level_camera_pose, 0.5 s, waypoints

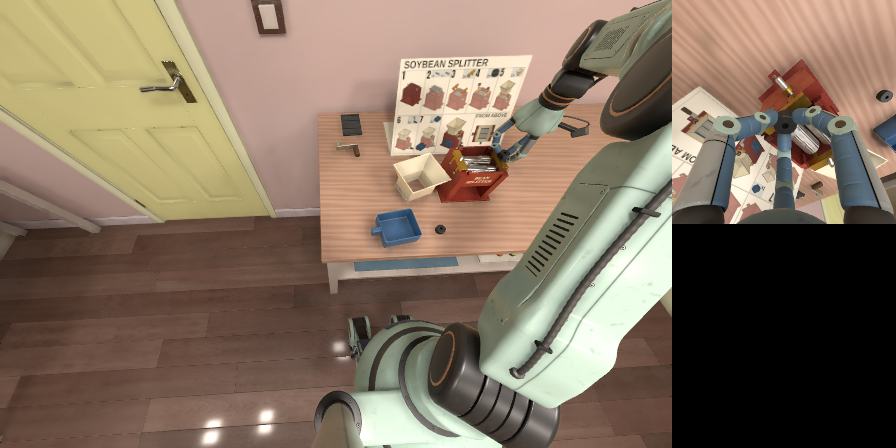R 480 469 468, 0 100 0, -93 0 -37, 21, tips 0 -16 146, 16 10 146, -17 10 146. Base. Camera 620, 0 89 46, 100 0 0
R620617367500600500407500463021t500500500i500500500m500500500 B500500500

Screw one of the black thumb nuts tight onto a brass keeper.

R620617367500600500424500565006t500522488i473485482m527483482
